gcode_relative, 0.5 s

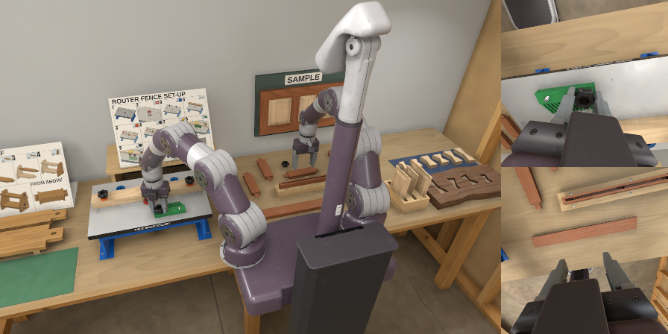R 511 -197 257, 0 1 -100, -2 -100 -1, 68. L 475 408 195, 0 0 -100, 34 94 0, 36. Base. Camera -615 372 1173, 77 -23 -60, -28 -96 1

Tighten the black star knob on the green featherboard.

T2 G91 G1 X0.4 Y0.3 Z-0.3 A-0.1 B0.0 C-17.1 S26.5
